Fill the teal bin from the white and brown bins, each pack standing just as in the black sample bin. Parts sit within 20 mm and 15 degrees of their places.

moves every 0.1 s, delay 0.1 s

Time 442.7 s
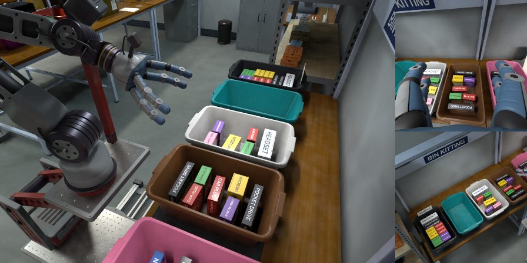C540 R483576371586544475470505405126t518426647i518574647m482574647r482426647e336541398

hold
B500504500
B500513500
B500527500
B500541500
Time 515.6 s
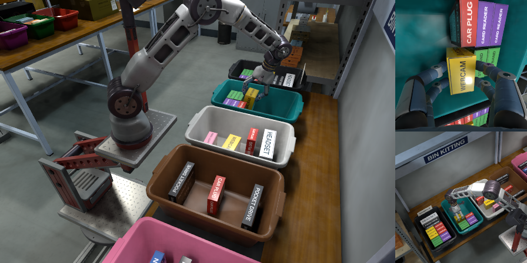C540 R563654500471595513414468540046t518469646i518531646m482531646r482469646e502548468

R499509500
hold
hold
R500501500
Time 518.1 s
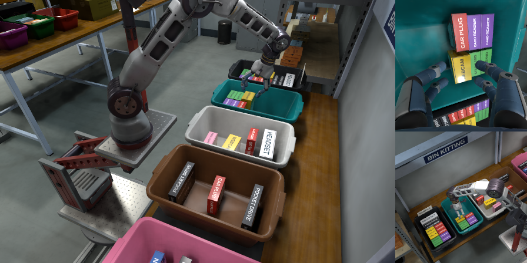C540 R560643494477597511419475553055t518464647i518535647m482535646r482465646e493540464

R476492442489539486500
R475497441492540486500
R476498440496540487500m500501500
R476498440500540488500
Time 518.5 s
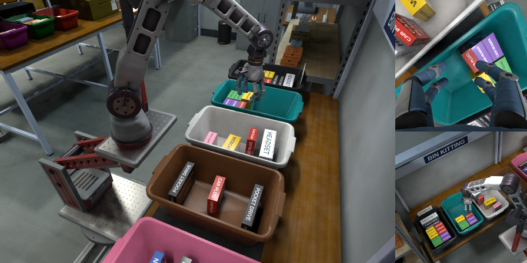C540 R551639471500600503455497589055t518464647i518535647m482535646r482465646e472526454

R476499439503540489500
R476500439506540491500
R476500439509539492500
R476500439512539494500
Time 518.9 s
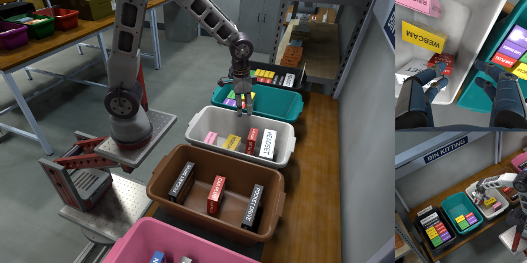C540 R541638446517599502511496599055t518464647i518535647m482536646r482465646e455519446

R476500439515539496500
R477501439518538499500
R477501438520537501500
R478502438522536504500
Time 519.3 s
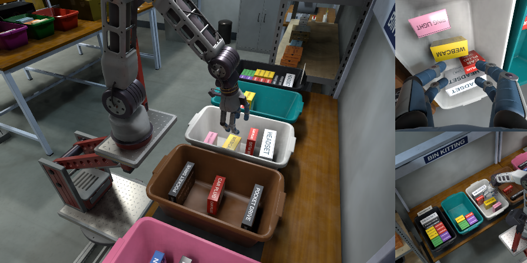C540 R532638421526596511560475576055t518464647i518535647m482536646r482465646e446518439

R478502438524536507500
R478502438525535511500
R477503437527533514500
R478506438528532517500
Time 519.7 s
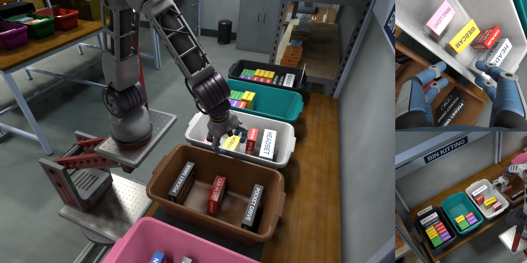C540 R522638397528592529590465525055t518464647i518535647m482536646r482465646e450520427

R479511440528530519500
R482522450523524518500
R486533462518518515500
R492533479510510510500
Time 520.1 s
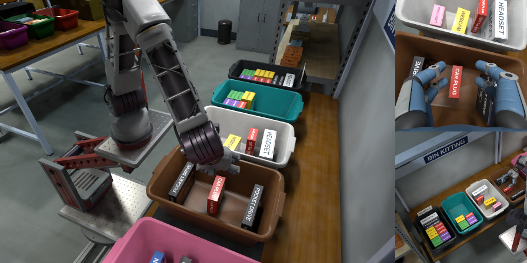C540 R513643373524582552596488475055t518464647i518535647m482536646r482465646e458530401

R496526490504505505500
R499514498
R500508499500500500500
hold
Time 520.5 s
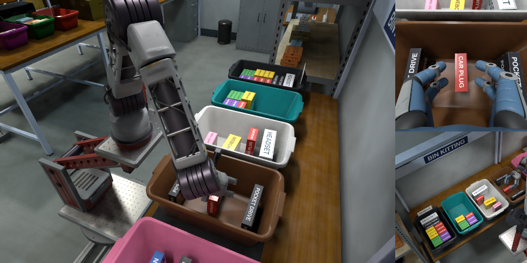C540 R511654368522579558593500464055t518464647i518535647m482536646r482465646e462538390

hold
hold
hold
R500504500t500502500i500498500m500499500r500501500
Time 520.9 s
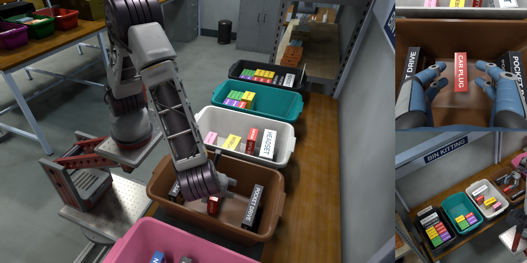C540 R511654368522579558594500465055t518464647i518535647m482536646r482465646e463539390

R500507500t500505500i500495500m500495500r500505500
R500509500
R500510500t500505500i500495500
R501514500t500504500m500496500r500504500
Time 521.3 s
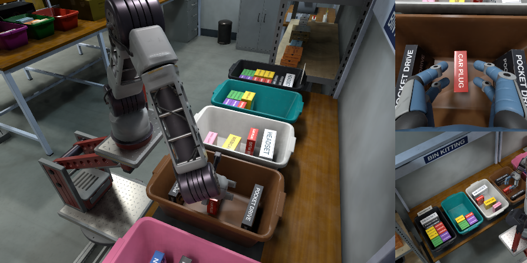C540 R511657368522579558594500465047t518469647i518531647m482532646r482468646e463540388

R501517500t500504499i500495499m500495499r500505499
R500517500t500501500i500499500m500499500r500501500
R500515500t500501500i500499500m500499500r500501500
R500513500t500499501m500500501
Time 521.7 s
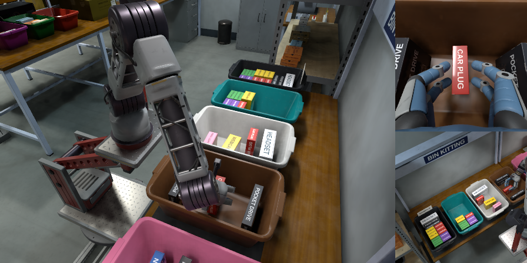C540 R511664368522579558594500465040t518472646i518528646m482529646r482472646e465543385

R500511500
R500506500
hold
R500500500
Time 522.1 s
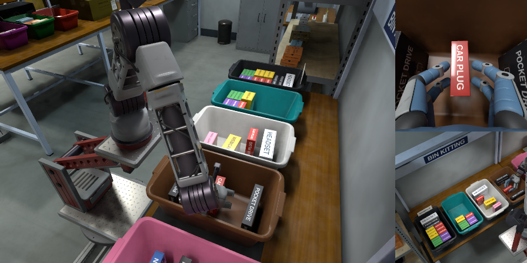C540 R511667368522579558594500465041t518471647i518528646m482528647r482472646e467545383

hold
Rt500503499i500499500m500498500r500501500
Rt500506499i500495500m500495500r500504500
Rm500495500
Rt500505500i500495500m500495500r500504500
Rt500504500i500495500m500495500r500504500
Rt500499500i500500501r500504500
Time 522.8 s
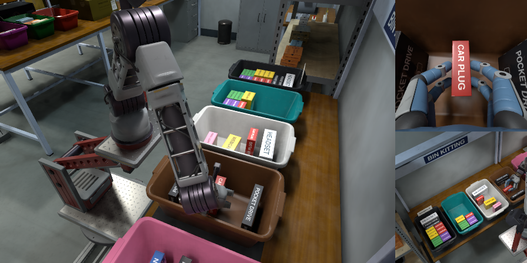C540 R511667368522579558594500465031t518477647i518524647m482523647r482476646e466545383

Rt500501500i500499500m500499500r500500501
Rt500504499i500494498m500494498r500504499
Rt500509497i500488496m500489496r500510497
Rt500511496i500486495m500486495r500514495
R500498500t500510497i500487496
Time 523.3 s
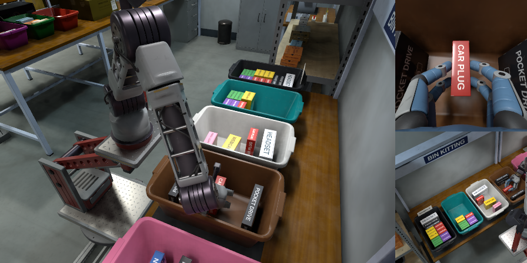C540 R511667368522579558594500465029t518477647i518522646m482522646r482476646e466545383

R500490500500501502500
R500481501499505506500
R500473502498514518500
R499470504496522529500
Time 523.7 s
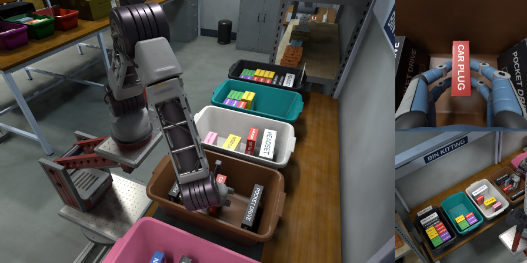C540 R511663368520580557593503462028t518478646i518522646m482521646r482477646e466543386

R499474505494529535500
R500482505491533536500
R500489504488535536500
R500491505486535535500
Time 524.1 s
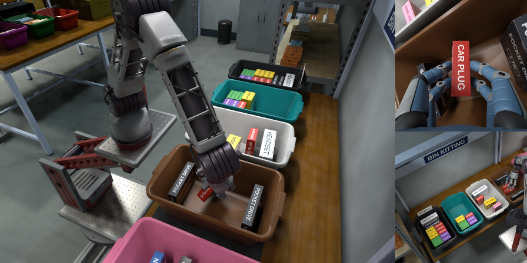C540 R510654369501589546563535430028t518478646i518522646m482521646r482477646e466536397

R499494505484536533500
R500496505481536531500
R500497504479534529500
R500499504479531525500
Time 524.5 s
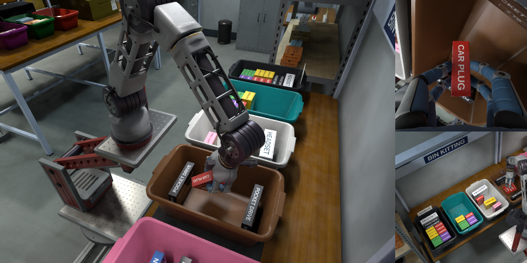C540 R509651370477592530503532405028t518478646i518522646m482521646r482477646e471534404

R499500503483524519500
R499500503488517513500
R500500502493509507500
R500500501496504503500
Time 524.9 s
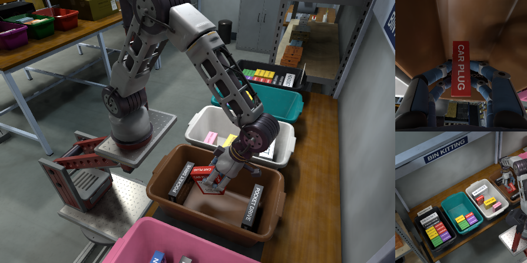C540 R509651371459589520464504407028t518478646i518522646m482521646r482477646e477536406

R500500500498502501500
hold
hold
R500507500t500508498i500489497m500489497r500511497
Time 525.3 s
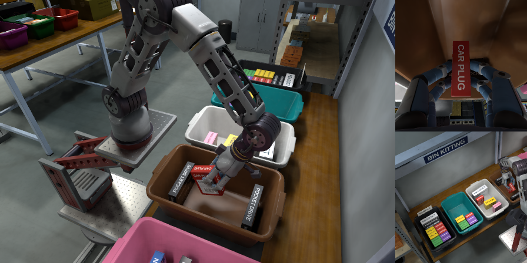C540 R508651372457589518460499408028t518478646i518522646m482521646r482477646e478536407

R500515501501499500500t500507498i500491498m500491498r500509498
R500521501t500506498i500493498m500492498r500507498
R500522501501499500500t500505498i500493498m500493498r500506498
R501519500i500494498m500494498
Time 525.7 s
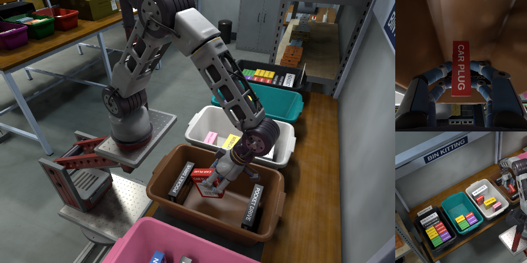C540 R508656372457588518461500408028t518478646i518523647m482522646r482477646e480538405

R501514500500499500500t500504499i500495499r500505499
R504509498m500495499
R507507497
R509507496t500504499r500504499
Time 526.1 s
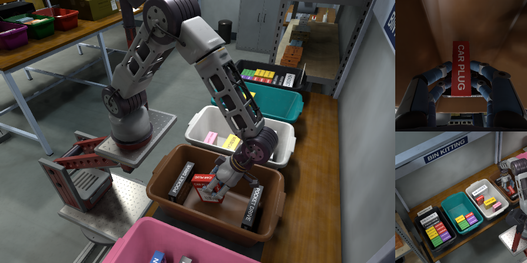C540 R509662372457588518462500408029t518478646i518523647m482522646r482477646e483541403

R509507497m500495499
R509507497
R508508496
R507508496i500495499
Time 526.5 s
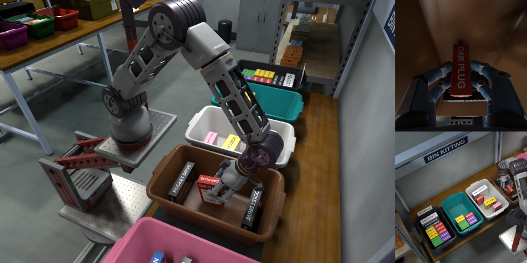C540 R513664370456588518462500408029t518478646i518523647m482522646r482477646e486544401

R506507497
R505505499
hold
R500500500
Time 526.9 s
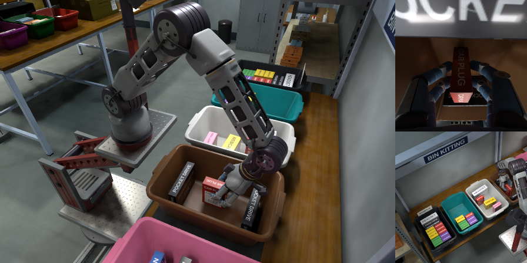C540 R515667369456588518462500408029t518478646i518523647m482522646r482477646e488547400

hold
Rt500503499i500496499m500497499r500503499
Rt500501500i500499500m500499500r500501500
Rt500499500i500501500m500501500r500499500
hold
Rt500499500i500501500m500501500r500499500
Rt500499500i500501500m500501500r500499500
Rt500497500i500503500m500503500r500497500
Rt500495500i500505500m500505500r500495500
Rm500505500
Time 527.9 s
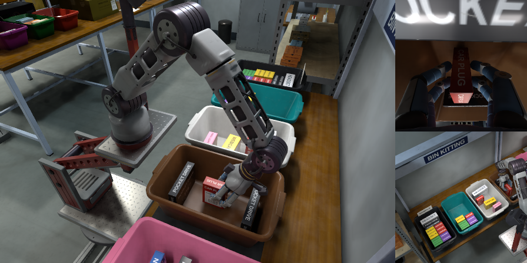C540 R515667369457588518462500408035t518475647i518526647m482525647r482474646e488547400

Rt500497500
Rr500499501
hold
R500499500i500500499
R501493500
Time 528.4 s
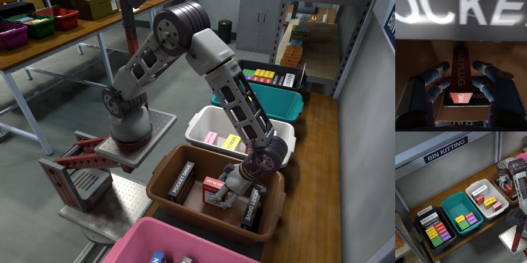C540 R515667369457588518462500408043t518471647i518530647m482529647r482470647e488547400

R502487499
R502480499
R500476500499500497500
R495468502495501488500
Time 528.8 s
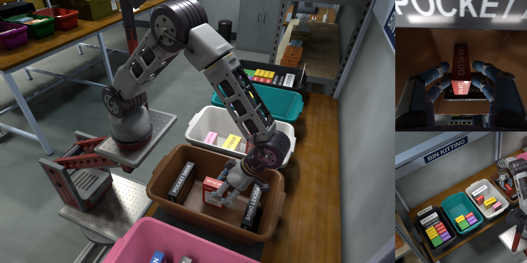C540 R516661369457588518462500408043t518471647i518529646m482529647r482470647e487545401

R490463504491501478500
R486468505487501470500
R485480506486501468500
R487490505488501473500
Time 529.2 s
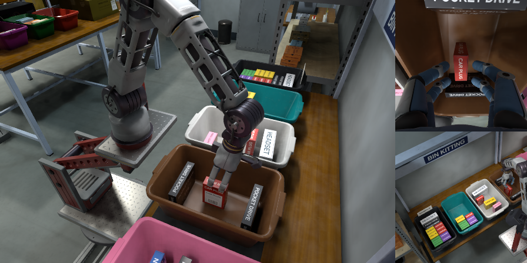C540 R513649370488599505461500408043t518471647i518529646m482529647r482470647e468529413

R492496503492500481500
R496499501496500489500
R497499500498500495500
R499500500499500498500
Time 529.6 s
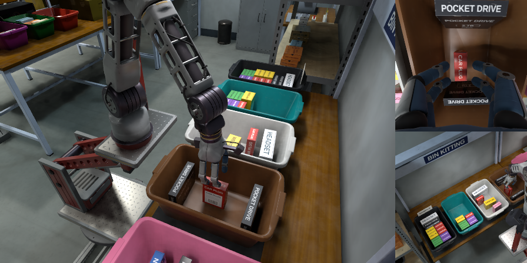C540 R510647371513599495460500408043t518471647i518529646m482529647r482470647e452521423

hold
hold
hold
R501506501
R501513502500501500500
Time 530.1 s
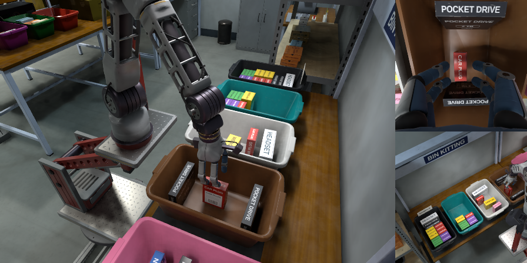C540 R510647371514599494460500408043t518471647i518529646m482529647r482470647e452521423

R501517501
R500517501
R500516500
R500513500
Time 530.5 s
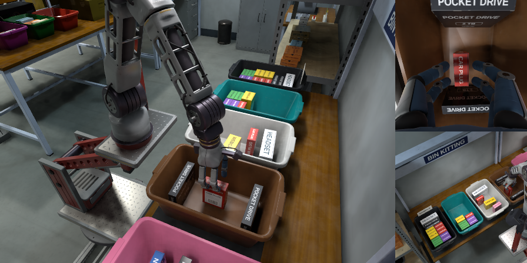C540 R510654372513599494459500409043t518471647i518529646m482529647r482470647e455522421

R500511500
R500509500
R500506500
hold
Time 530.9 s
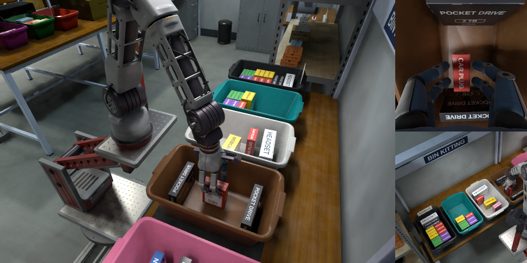C540 R510658372514599494460500409043t518471647i518529646m482529647r482470647e458524418

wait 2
Rt500504500i500497501m500496500r500504500
Rt500505500i500494501m500495500r500506500
Rt500505500i500494500m500495500
Rt500505500i500494500m500495500r500506500
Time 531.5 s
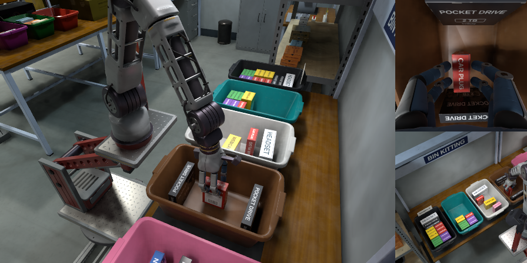C540 R510658372514599494459500409036t518475647i518526647m482526647r482474647e458524418

Rt500505500i500494500m500495500r500506500
Rt500502499i500496499m500497499r500504499
Rt500505498i500491497m500492497r500508497
Rt500508497i500486495m500487495r500513495
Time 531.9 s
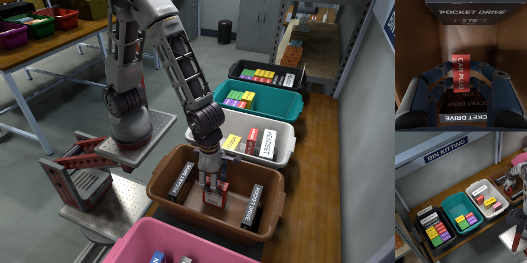C540 R510658372514599494459500409030t518477647i518523647m482523647r482477647e458524418

R500494500t500509497m500487496r500513495
R500485500
R500470500
R500456500
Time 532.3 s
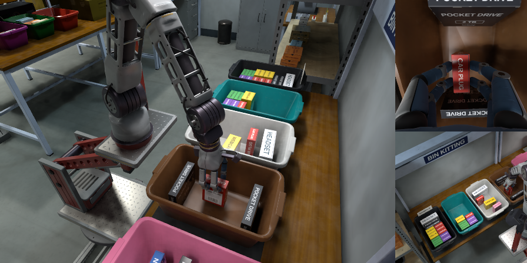C540 R510654372514599494459500409028t518478646i518522646m482522646r482478646e456523419

R502446504499498499500r500512496
R505441508499496499500
R510443517498493498500
R516450527497488496500
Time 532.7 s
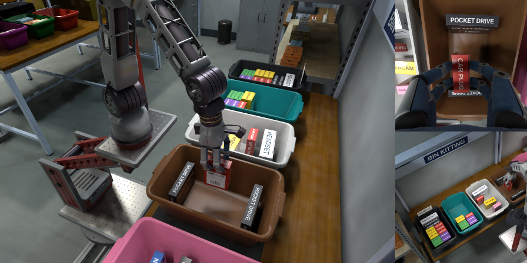C540 R512632374515599493463499407028t518478646i518522646m482522646r482478646e446519430

R522463539496483495500
R527478547495480494500
R529490552494478495500
R531496554494477496500
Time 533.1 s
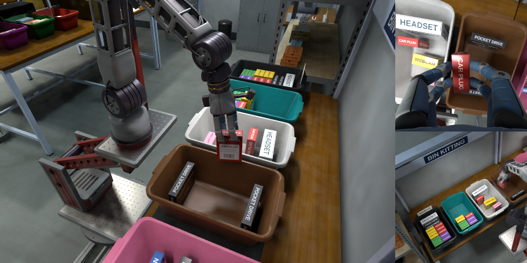C540 R522619390524597491486494401028t518478646i518522646m482522646r482478646e436516441

R532498554495477498500
R532499554496477500500
R532500554497476502500
R533500554498476503500
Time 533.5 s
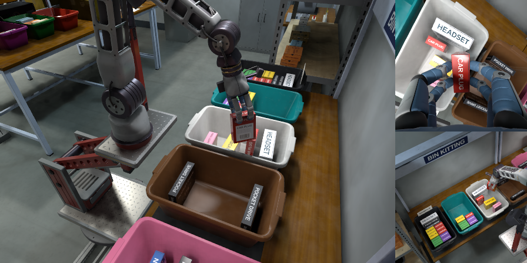C540 R535618412528596492519486403028t518478646i518522646m482522646r482478646e436516443

R533501554499476505500
R533501554501476508500
R533502553503476510500
R534502553505476511500
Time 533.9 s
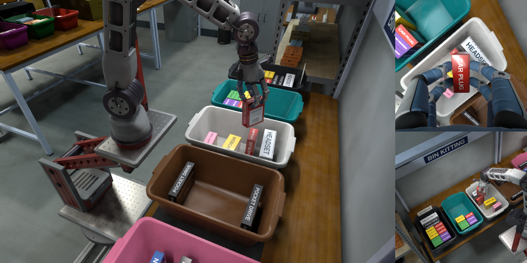C540 R548618434521598499551489415028t518478646i518522646m482522646r482478646e447518444

R534502553507475512500
R534503552509475514500
R532506550511477514500
R530510546512479512500
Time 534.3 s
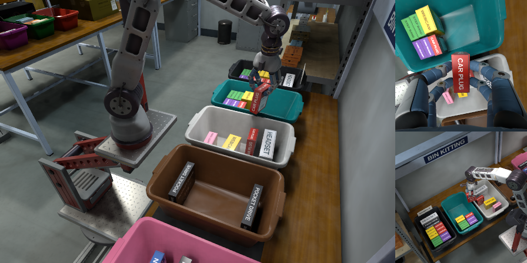C540 R561619456500599513578508438028t518478646i518522646m482522646r482478646e469524446

R524512537510483509500
R516514524507488506500
R508512513504494503500
R503508504502498501500
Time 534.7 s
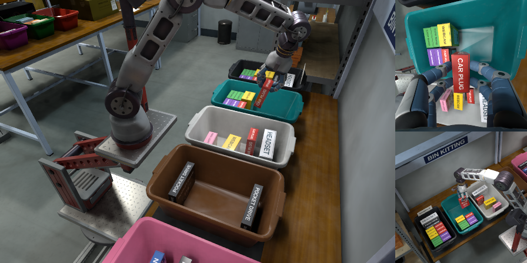C540 R570624470484596523587524458028t518478646i518522646m482522646r482478646e489535450

R501504501
hold
hold
hold
R497509501
